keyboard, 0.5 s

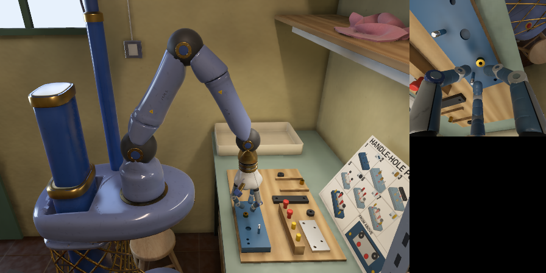R 145 665 804, 6 100 2, -54 2 84, 26, tips 0 -21 146, 17 10 146, -18 10 146. Base. Camera 744, 0 45 89, 100 1 0

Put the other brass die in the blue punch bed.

> d88 r20 w71 i7 e7 l26 index 1 2 0
